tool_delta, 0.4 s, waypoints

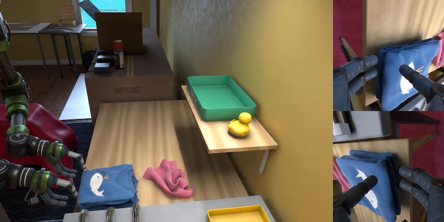R -335 693 540, 58 81 10, -81 59 -8, 34, tips 0 -26 146, 12 25 147, -12 25 147. L -348 694 674, 59 81 4, 80 -59 13, 34, tips 0 26 146, 12 -25 147, -12 -26 147. Base. Camera 776, 1 51 86, 100 -2 0

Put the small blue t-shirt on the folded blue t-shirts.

R498468474465501500501t500500500i500500500m500500500 L498532474535501499499t500500500i500500500m500500500 B500500500
